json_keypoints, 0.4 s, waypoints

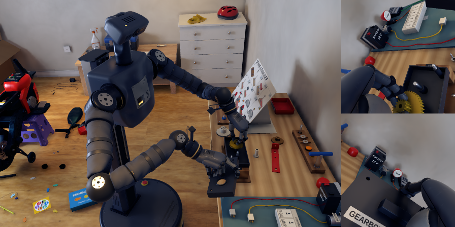R 561 -190 190, 34 3 -94, 93 14 34, 88, tips 14 -2 124, 24 101 125, 6 100 126, -10 43 56, -22 41 51. L 550 87 140, 1 1 -100, -92 40 -1, 11, tips 15 -32 125, 24 -59 125, 6 -58 126, -10 -43 56, -22 -42 51. Base. Camera 744 -943 990, -38 74 -56, 90 42 -6
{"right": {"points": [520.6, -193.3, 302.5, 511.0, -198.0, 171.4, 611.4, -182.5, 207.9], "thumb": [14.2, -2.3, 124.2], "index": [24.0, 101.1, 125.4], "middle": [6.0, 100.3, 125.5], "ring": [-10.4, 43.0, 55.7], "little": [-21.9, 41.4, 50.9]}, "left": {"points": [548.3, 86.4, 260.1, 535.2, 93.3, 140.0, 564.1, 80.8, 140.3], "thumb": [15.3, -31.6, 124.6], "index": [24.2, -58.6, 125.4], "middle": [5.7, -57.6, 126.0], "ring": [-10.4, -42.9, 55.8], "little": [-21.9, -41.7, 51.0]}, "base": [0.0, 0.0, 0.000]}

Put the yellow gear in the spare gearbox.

{"right": {"points": [521.2, -193.5, 303.4, 517.5, -197.2, 174.8, 604.3, -183.7, 205.6], "thumb": [18.1, 49.7, 117.2], "index": [22.2, 75.0, 128.4], "middle": [5.4, 73.3, 123.3], "ring": [-10.6, 43.3, 55.5], "little": [-21.4, 41.3, 50.8]}, "left": {"points": [549.9, 88.2, 242.4, 540.6, 91.5, 122.4, 559.0, 83.7, 122.4], "thumb": [16.2, -46.4, 120.5], "index": [22.8, -51.8, 123.2], "middle": [6.0, -49.8, 122.7], "ring": [-10.6, -43.3, 55.6], "little": [-21.2, -40.9, 51.3]}, "base": [0.0, 0.0, 0.001]}
